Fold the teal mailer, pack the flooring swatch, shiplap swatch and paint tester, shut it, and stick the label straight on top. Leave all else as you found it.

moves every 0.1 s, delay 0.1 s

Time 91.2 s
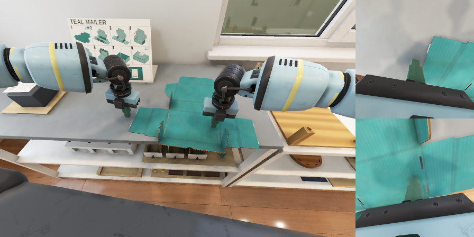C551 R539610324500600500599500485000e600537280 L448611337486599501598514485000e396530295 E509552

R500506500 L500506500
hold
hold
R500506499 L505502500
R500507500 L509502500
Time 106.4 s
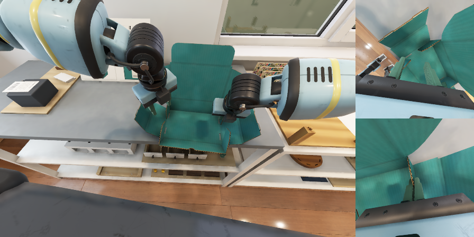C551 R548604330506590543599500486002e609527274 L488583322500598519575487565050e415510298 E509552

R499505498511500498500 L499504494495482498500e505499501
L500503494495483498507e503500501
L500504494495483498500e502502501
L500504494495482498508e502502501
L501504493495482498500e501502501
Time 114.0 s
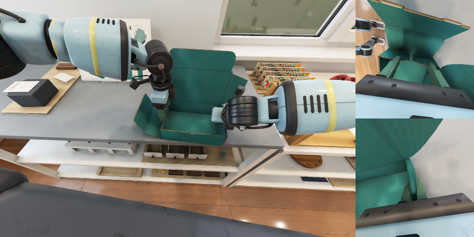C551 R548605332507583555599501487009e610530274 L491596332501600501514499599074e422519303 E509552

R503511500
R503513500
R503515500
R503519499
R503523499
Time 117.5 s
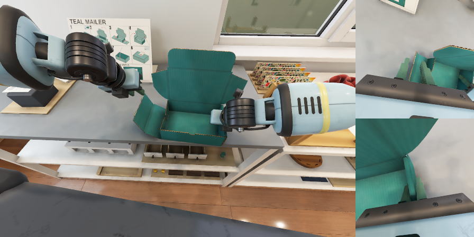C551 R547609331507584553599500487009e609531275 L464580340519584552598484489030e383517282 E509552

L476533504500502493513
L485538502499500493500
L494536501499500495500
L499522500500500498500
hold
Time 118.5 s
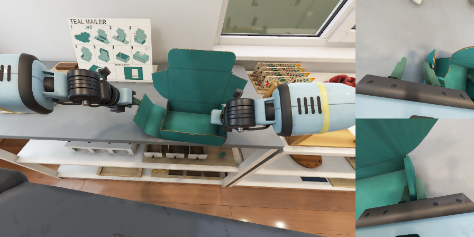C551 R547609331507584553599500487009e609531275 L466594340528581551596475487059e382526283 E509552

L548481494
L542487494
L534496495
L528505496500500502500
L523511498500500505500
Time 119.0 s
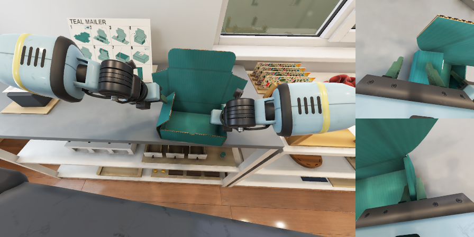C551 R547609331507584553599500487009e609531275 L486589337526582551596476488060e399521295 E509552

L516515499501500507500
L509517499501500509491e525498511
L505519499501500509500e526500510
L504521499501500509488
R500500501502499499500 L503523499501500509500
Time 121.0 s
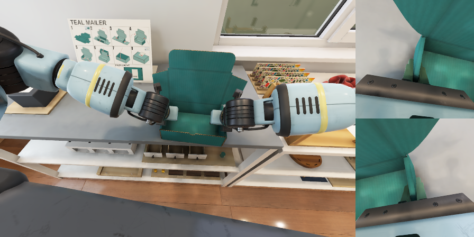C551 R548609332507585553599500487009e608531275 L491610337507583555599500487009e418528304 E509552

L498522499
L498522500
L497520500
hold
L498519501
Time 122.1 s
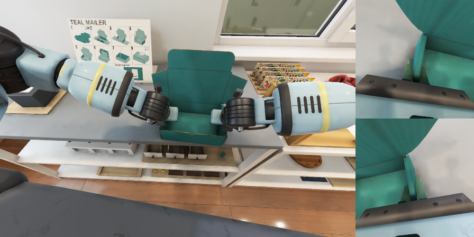C551 R548608331508584553599499487009e608530275 L491610336507585552599500487010e418527303 E509552

R500493500 L499488501
R501498500500500501500 L500494501
hold
hold
R500501499
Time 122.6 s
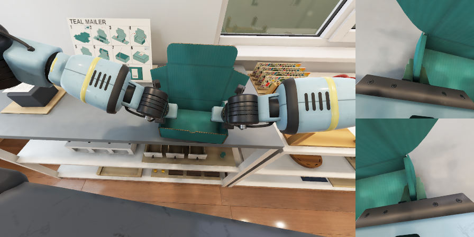C551 R547605331507584555599500487009e609529274 L491606336507584553599500487010e418525303 E509552

hold
hold
R500502499
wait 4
B500502499
B500504498
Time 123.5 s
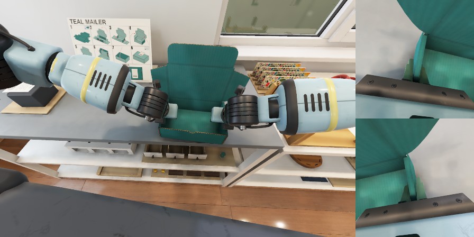C551 R547605331507584555599500487009e609529274 L490606336507584553599500487010e418525303 E509552

B499507497
B499509497
R500500499 B499511496
B499513495
B499515494
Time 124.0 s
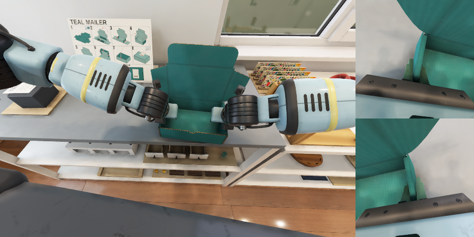C551 R547605331507584554599501487009e608529274 L490606336507584553599501487010e417525303 E509552

B498517493
B498519492
B498521491
B498523491
B498525490
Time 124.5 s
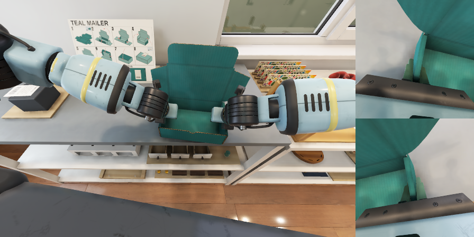C551 R547605331507584554599501487009e608529274 L490606336507584553599500487010e417525303 E509552

B498527489
B498528489
B497529488
B497531487
B497533487
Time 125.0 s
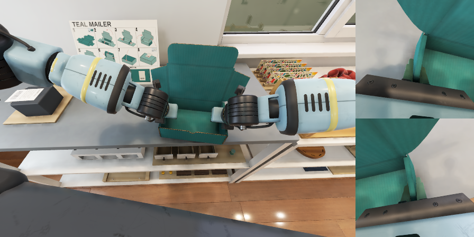C551 R547605331507584554599501487009e608529273 L490606336507584553599500487010e416525303 E509552

B497534487
B497534486
B497536485
B497537485
B497538485
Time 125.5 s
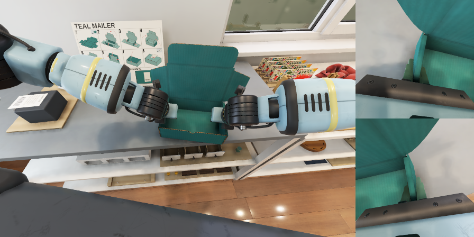C551 R547605331507584554599501487009e607529274 L490606336507584553599500487010e416525304 E509552

B497538485
B497538485
B497539484
B496540484
B496540484
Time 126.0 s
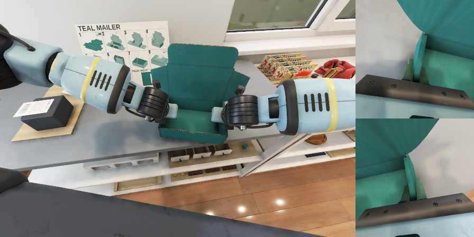C551 R547605331506584554599501487009e607529273 L490606336507584553599501487010e416525304 E509552

B497540484
B497540484
B497540484
B497539484
B497539484
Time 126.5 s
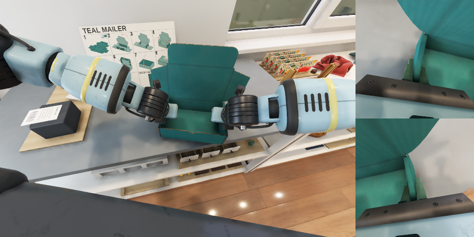C551 R547605331507584554599501487009e609529274 L491606336507584553599500487010e418525303 E509552

B497538484
B497538485
B496537485
B496536485
B497535486
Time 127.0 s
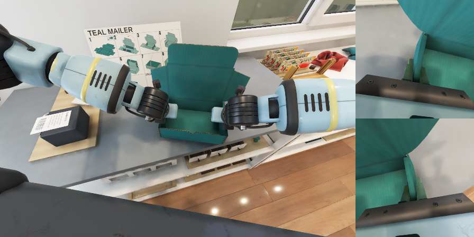C551 R547605331507584554599501487009e608529273 L491606336507584553599500487010e417525303 E509552

B498534487
B497533487
B497531487
B497530488
B498528489
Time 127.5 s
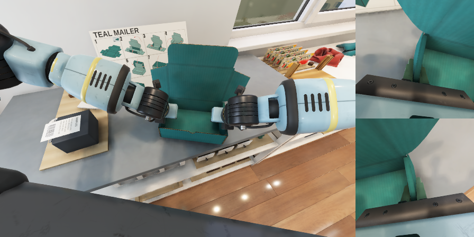C551 R547605331507584554599501487009e608529274 L491606336507584553599500487010e417525304 E509552

L500500501 B498527489
B498525490
B498523491
B498521491
B498520492
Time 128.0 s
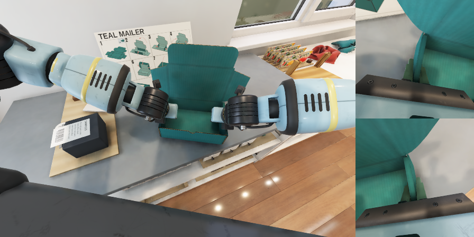C551 R547605331507584554599500487009e608529274 L491606336507584553599500487010e417525303 E509552

B498518493
B499516494
B499513494
B499511495
B499509496
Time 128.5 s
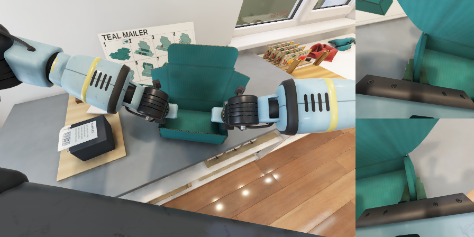C551 R547605331507584554599500487009e609529274 L491606336507584553599500487010e418525303 E509552

B499507497
B499505498
hold
hold
hold
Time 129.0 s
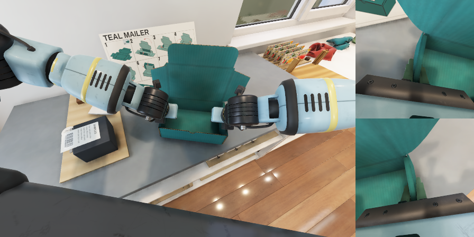C551 R547605331507584554599500487009e609529274 L491606336507584553599500487010e418525303 E509552

R500503500500500500500 L500503501
R500506501 L500506501
R500508501 L500508501
R501507501499499499515 L500507501501499500515
L500504501
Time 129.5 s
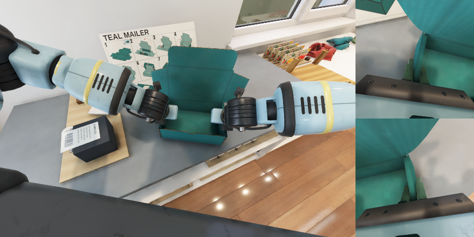C551 R547608331507584555599501487010e609531274 L491609337507584554599500487011e419527303 E509552

R500501500500500500500
hold
R500500501500500499509 L500500500501500501509
R503498501503500493500 L498498501505500506500
R505496502507499486510 L496497503509500512509
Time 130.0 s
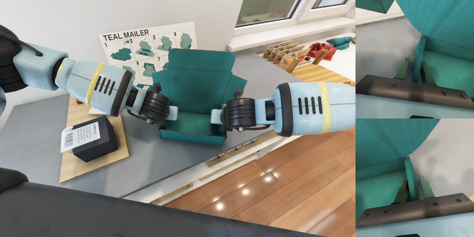C551 R548608332508584554599498487033e608531275 L490609337505583555599502487034e420526304 E509552

R506496503508499483500 L495497504511501514500
R506498503507499483500 L495499504511501514500
R504503502505499489500 L496504502508501510500
R502509501503499495500 L498509501504501505500
R501513500 L499513500502500502500
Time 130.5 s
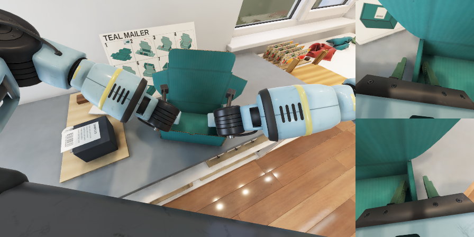C551 R550606333526573563596476488043e600529280 L488607340490573568596525487043e429525306 E509552

R501515500501500498500 L499515500
R501515500 L499515500
R500513500501500499500 L499513499
R499506497501501502500 L500502495500499497500
R498495494501501505500 L501488490498499493500
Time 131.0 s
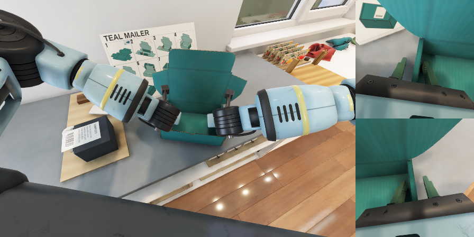C551 R550607333525575562597476489043e601529279 L488608339491575566596524487043e428525305 E509552

R496477490499502509500 L502468487497499490500
R494459485497502513500 L503457483494499488500e473474488
R496456484495503514500 L503460484492499489500
R502461485493505513497e521479479 L503469488493499491500
R511471488491508511500e519484480 L501484494496499494500
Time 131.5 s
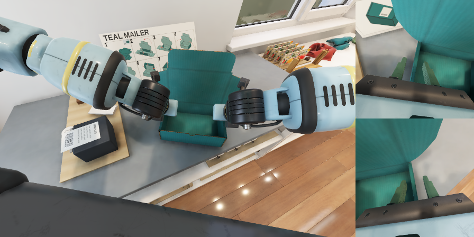C551 R548591325511583555599496486043e612520270 L489591331504583556599504487043e415515300 E509552

R520479490491511509500 L500495498499500498500
R525484491490513507500
R527485491489514506496
R527486490489514506500 L500500501
R526486490490514506497
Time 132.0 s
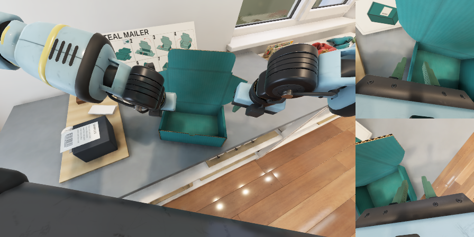C551 R560579319508593536593506464036e622516260 L490588329507584554599500487043e414514299 E509552

R526486491490514506500
R527485491489514506500
R526486491489513506500e510495485
R524487491490513505497e508495487
R518489493493510504500
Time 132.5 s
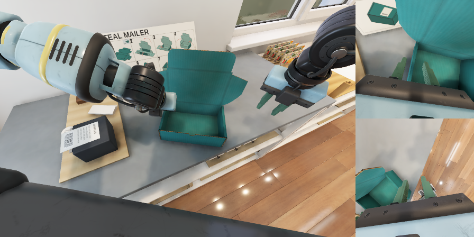C551 R574572314503599515580507440030e628515251 L490588330507584554599500487043e414514299 E509552

R512493495495506503500
R506496498497503501500
hold
hold
hold
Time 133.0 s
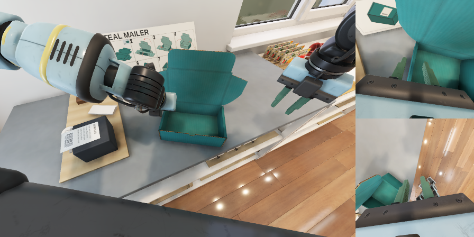C551 R579569313501600509574505433030e629515250 L490588330507584554599500487043e414514299 E509552

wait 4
R500500501
hold
hold
hold
L494499499499494498506
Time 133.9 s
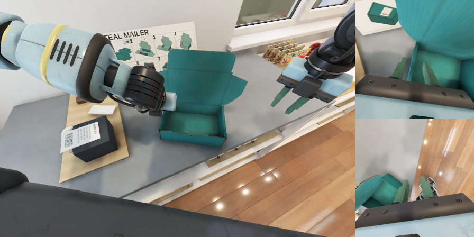C551 R579569313501600509574505433030e629515250 L490588330507584554599500487043e414514299 E509552

L487498499497487496514
L479496499495479494500
L472495499494472493509
L469494498493469492500e482498492
L468493497493468491509e480497490
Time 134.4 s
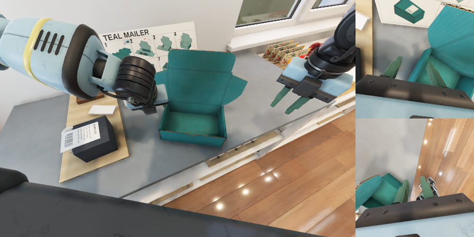C551 R579569313501600509574505433030e629515250 L477586329495588547595489530066e406514296 E509552

L468493497493468491500
L468494498493468492506
L465495501493468492500
L462496504494468491500
L454497510494468491500e470506481
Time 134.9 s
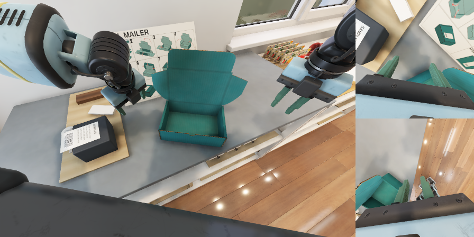C551 R579569313501600509574505433030e629515250 L459582329487595529557483580081e393517289 E509552

L447499516493468492500
L445499519493469492500
L444500520493469491500
L444499521494468491500
L445499521494469492500e485507486
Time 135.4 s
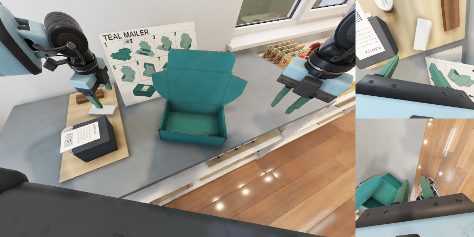C551 R579569313501600509574505433030e629515250 L426582340493599508491492599081e379523279 E509552

L446501523494471493500e492504492
L449502526495475494500e499503500
L454504533497484496500
L460506541499493498500
L467511541500498500500
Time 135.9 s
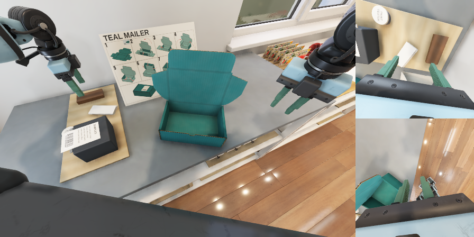C551 R579569313501600509574505433030e629516250 L402583356501600499460501591081e380526282 E509552

L472514537
L481522527
L491530514
L497530506
L499522502501500501500
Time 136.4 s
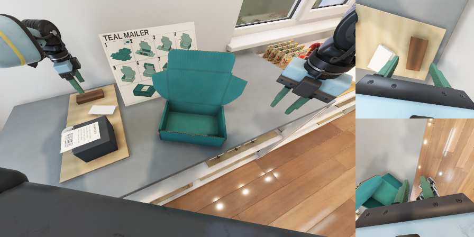C551 R579569313501600509574505433030e629515250 L393596367501600499459501591081e390533291 E509552

L501512501
hold
hold
L500500500
L500501500
L501511500500499500500
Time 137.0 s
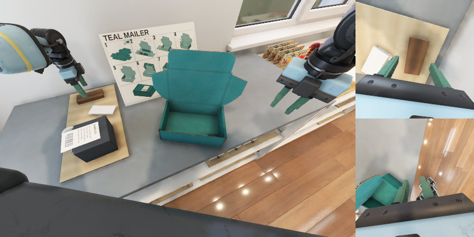C551 R579569313501600509574505433030e629515250 L393599368500600500459500591081e390535291 E509552

L502522500500498500500
L502526500500498500500
L501521500
L500512500
L500504500
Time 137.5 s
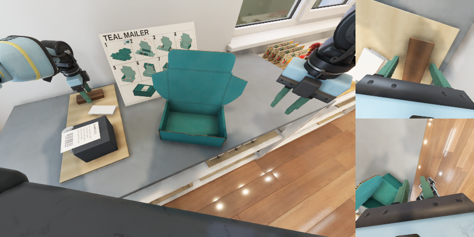C551 R579569313501600509574505433030e629515250 L394609368500600500457500590081e390539292 E509552

hold
L500500500500500500466
L500500500
hold
hold
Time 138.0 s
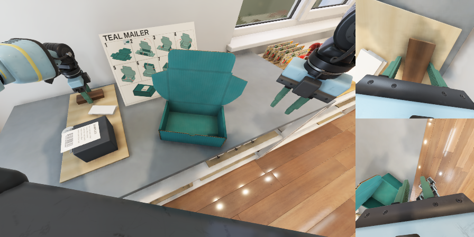C551 R579569313501600509574505433030e629515250 L394610368500600500457500590055e391540292 E509552

L500499500
L500489500
L500476500
L500461500500500500490
L500452500
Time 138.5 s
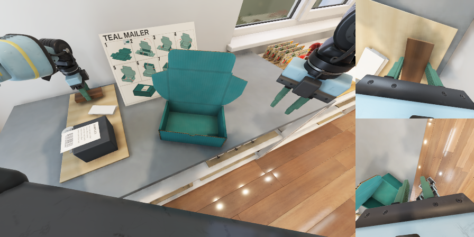C551 R579569313501600509574505433030e629515250 L394603368500600500457500590054e390535291 E509552

Re500500500 L501455500e502478499
L501464499
L500479499
hold
R500500500
